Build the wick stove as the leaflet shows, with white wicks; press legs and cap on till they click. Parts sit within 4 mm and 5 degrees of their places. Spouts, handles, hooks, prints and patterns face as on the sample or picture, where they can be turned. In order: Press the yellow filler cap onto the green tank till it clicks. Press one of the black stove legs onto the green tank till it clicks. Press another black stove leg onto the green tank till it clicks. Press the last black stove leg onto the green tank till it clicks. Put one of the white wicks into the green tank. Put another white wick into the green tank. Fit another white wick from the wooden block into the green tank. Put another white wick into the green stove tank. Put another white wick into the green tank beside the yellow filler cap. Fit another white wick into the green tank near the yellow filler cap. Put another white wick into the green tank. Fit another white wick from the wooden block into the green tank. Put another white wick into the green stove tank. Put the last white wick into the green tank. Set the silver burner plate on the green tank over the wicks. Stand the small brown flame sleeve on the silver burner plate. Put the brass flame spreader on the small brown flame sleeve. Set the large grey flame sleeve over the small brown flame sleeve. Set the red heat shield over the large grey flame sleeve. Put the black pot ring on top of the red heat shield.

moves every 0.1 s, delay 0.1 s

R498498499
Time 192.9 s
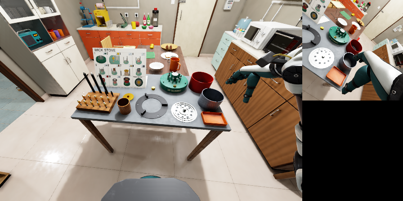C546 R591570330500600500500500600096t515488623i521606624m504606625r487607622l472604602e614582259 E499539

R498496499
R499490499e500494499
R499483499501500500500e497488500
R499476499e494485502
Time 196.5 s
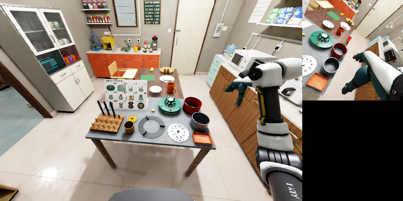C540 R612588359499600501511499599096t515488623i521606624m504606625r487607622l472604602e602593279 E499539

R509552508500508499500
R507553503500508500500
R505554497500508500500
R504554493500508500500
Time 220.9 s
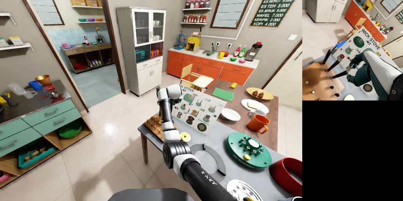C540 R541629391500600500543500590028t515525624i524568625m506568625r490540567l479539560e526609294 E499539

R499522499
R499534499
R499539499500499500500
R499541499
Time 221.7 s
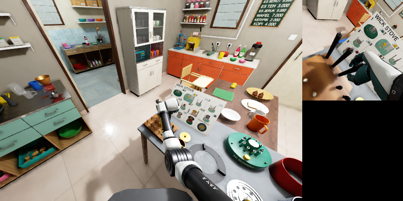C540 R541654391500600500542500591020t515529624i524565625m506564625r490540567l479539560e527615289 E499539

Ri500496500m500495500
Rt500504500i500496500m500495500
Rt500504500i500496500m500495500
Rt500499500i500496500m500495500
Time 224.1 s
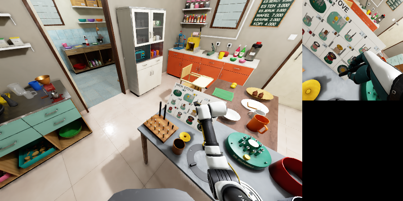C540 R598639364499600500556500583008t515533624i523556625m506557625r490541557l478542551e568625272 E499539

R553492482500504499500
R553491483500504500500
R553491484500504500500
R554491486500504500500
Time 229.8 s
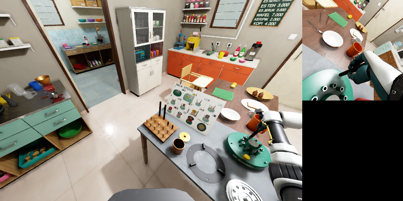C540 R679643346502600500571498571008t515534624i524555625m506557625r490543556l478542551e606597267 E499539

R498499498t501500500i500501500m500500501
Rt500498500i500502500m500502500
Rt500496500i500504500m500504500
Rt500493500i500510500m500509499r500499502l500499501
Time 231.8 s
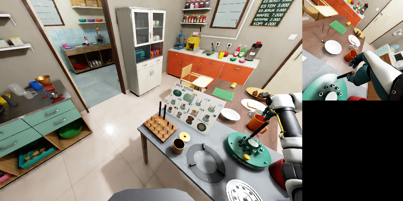C540 R669616349502600501569498572026t515526624i524567625m506568625r490540566l479539559e611592265 E499539

R445502518500495501500
R444503519500495501500
R443503519499495500500
R443502519499496500500
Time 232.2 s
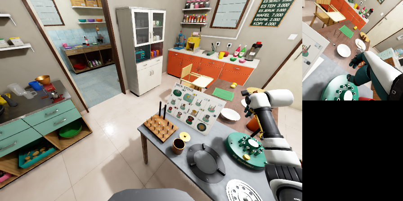C540 R647617357502600501564498577027t515526624i524567625m506568625r490540566l479539559e605599267 E499539

R444502519500496500500
R445502519500495501500
R445502519500495501500
R445502518500495500500
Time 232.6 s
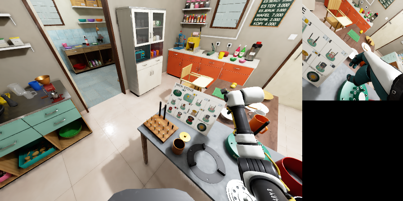C540 R625619366501600500559499581027t515526624i524567625m506568625r490540566l479539559e592608276 E499539

R445503518500495500500
R444502519500495500500
R444502519500496500500
R445502518500496500500
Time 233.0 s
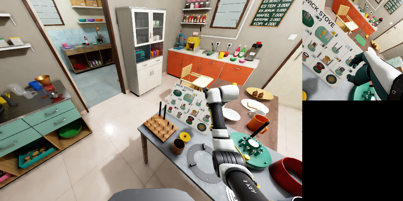C540 R602620374501600501553499585027t515526624i524567625m506568625r490540566l479539559e574613285 E499539

R445503518500495501500
R445502518500495501500
R445503518500496500500
R445502518500496500500
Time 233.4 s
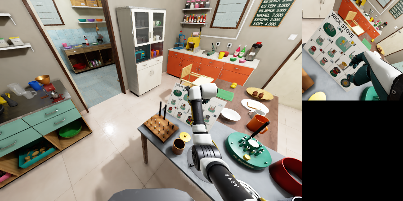C540 R580622382500600500548499588027t515526624i524567625m506568625r490540566l479539559e556613292 E499539

R444503519500495500500
R444502519500495500500
R445502518500495500500
R445502518500496500500
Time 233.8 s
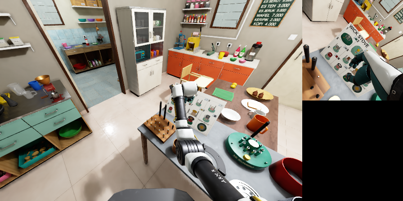C540 R558624390501600500542500591027t515526624i524567625m506568625r490540566l479539559e539610296 E499539

R446502518501495501500
R446502517501495501500
R456505514500496500500
R470510509500498500500
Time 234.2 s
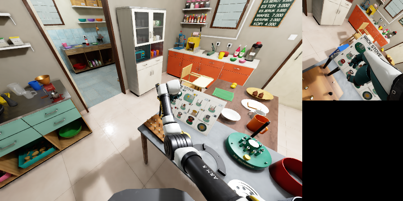C540 R536626398500600500536500593027t515526624i524567625m506568625r490540566l479539559e527603299 E499539

R485511504
R494506501
hold
hold
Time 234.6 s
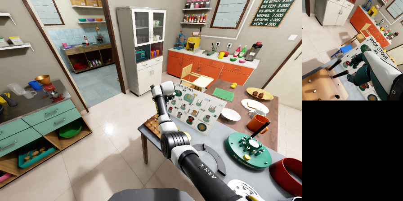C540 R531629400500600500535500594027t515526624i524567625m506568625r490540566l479539559e523600299 E499539

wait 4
R500498499
hold
hold
hold
R499509499
R499521499
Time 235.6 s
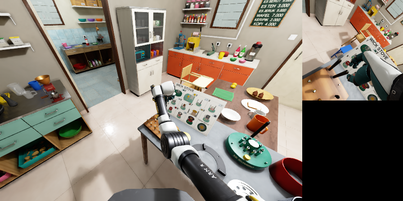C540 R531629400500600500535500594027t515526624i524567625m506568625r490540566l479539559e523600299 E499539

R499534499
R500539500
R500541500
R500537500t500505500i500495500m500495500
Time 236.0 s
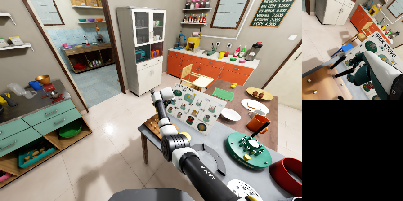C540 R531642400500600500535500594027t515526624i524567625m506568625r490540566l479539559e524603298 E499539

R499528499
R499519499i500495500m500494500
R499508499t500504500i500495500m500494500
Rt500504500i500495500m500494500
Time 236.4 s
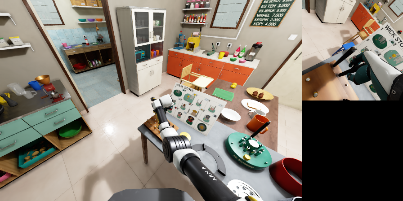C540 R531655401500600500535500594018t515530624i524563625m506563626r490540566l479539559e525604297 E499539

Ri500495500m500494500
Rt499499500i500495500m500494500
Ri500495500m500499499
Ri499494500
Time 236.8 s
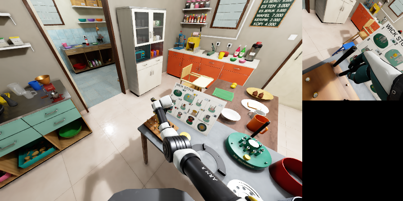C540 R531656401500600500535500594011t516532625i524557626m506558626r490540566l479539559e526604298 E499539

Rt500504499i499498500m500497499
Rt501508498i499499499m500494499r500500499l500500499
Rt501511497i499498498m500493498r500500497l500500497
R499493499l501500497
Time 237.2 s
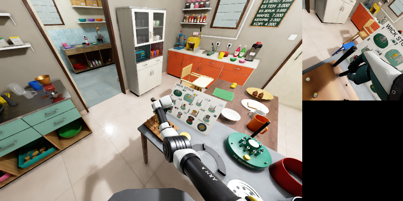C540 R531656401500600500535500594010t515531625i524554626m507556626r490540566l479539559e526604297 E499539

R499484499r500500497
R506476496i499497499r500500497l501501498
R518474490l500500498
R532481484t501511497i499496498m499494497r500500497l500500498
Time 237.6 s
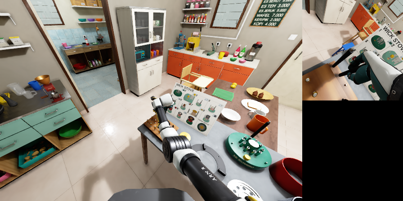C540 R532651400500600500535500594009t515532624i524555625m507556626r490540563l479539556e525605297 E499539

R542489481500501500500t501512497i499495498m499493497r500500497l500500498
R547496479t501513497l500501498
R548498479500502499500r500501497l500501498
R547498478t500512497l500501498
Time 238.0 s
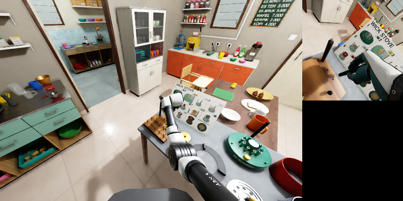C540 R548646393500600500536500593008t516532624i524554625m506556626r490540559l479540553e533613292 E499539

R547498478500502500500
R538502482r499501499l500501499
R524508489
R511509494
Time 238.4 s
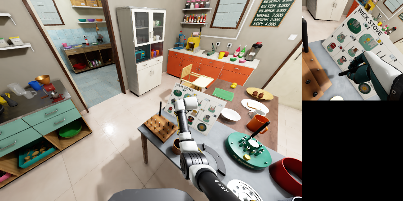C540 R566647385500600501538499593008t516532625i524555625m506556626r490541557l479541551e544620286 E499539

R503505498r500501499
R499500499
hold
hold
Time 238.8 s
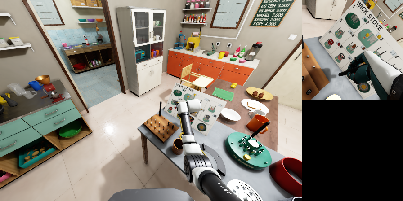C540 R569650384500600500538500593008t516532625i524555625m506556626r490542556l478541551e547621285 E499539

B500501499
B503507493
B510519481
B517532468
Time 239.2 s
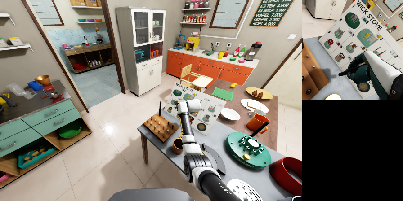C540 R569650384500600500538500593008t516532625i524555625m506556626r490542556l478541551e546621285 E499539

B522543458
Rt499512496r500501499 B526550451
B528552448
B528550449
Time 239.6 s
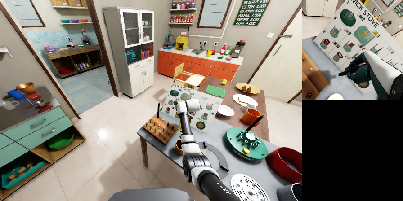C540 R568650384500600501538499593008t516532625i524555625m506556626r490543556l478541551e545621285 E499539

B525545454
B520537463
B513525475
B506512488
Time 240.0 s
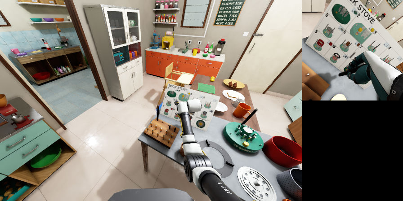C540 R570650384500600500538500593008t515532624i524554625m506556626r490543556l478541551e549621284 E499539

hold
hold
hold
Ri499496499
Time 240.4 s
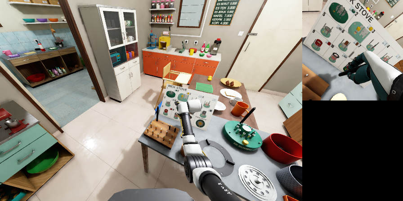C540 R570650383500600500538500592008t515532624i524554625m506556626r490543556l478541551e547621284 E499539

hold
hold
hold
hold
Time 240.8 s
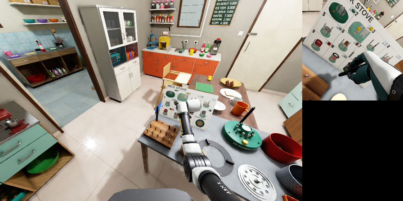C540 R569650384500600500538500593008t515532624i524555625m506556626r490543556l478541551e547621285 E499539

R509496493
R519493486
R531490478500501500500
R539488473500502500500
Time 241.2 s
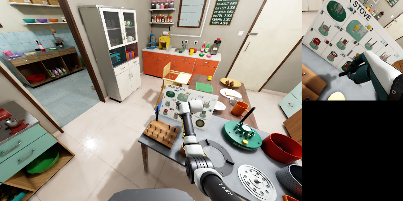C540 R573649381500600500538500593008t515532624i524555625m506556626r490543556l478541551e550622283 E499539

R545487470
R546487469500501500500
R545487470500501500500
R546487470500502500500
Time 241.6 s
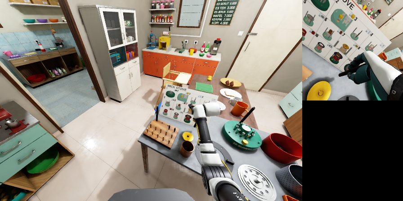C540 R590645370500600501540499592008t515532624i524555625m506556626r490543556l478541551e566625274 E499539

R547487471
R548487472
R548486474500501500500
R548487476499502500500
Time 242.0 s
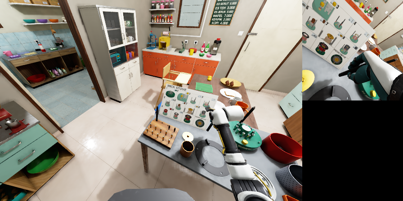C540 R610640358500600501541499591008t515532624i524555625m506556626r490543556l478541551e588620261 E499539

R549487478
R550487479500502500500
R551487481
R552486482500501500500
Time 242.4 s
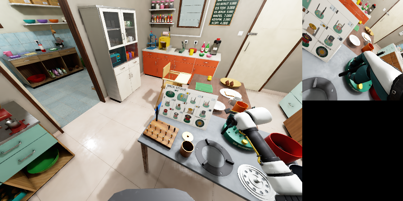C540 R630636349500600500544500590008t515532624i524555625m506556626r490543556l478541551e609605249 E499539

R553486484500502500500
R552486486
R553487487
R553487488500502499500
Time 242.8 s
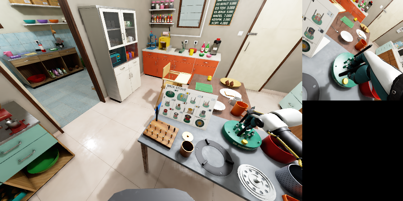C540 R652631343499600500546500589008t515532624i524555625m506556626r490543556l478541551e620586242 E499539

R553488488
R550491488500502499500
R543503489500502500500
R534517491t498511496m499492496
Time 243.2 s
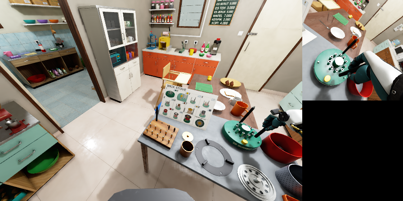C540 R674627338500600500548500588008t515532624i524555625m506556626r490543556l478541551e620584247 E499539

R518525494
R506524497
R499514499
Rt500512497i500497499
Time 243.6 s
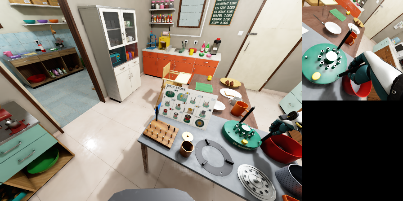C540 R684636335499600500548500587008t514532624i523554625m506556626r490543556l478541551e616588256 E499539

hold
hold
hold
hold
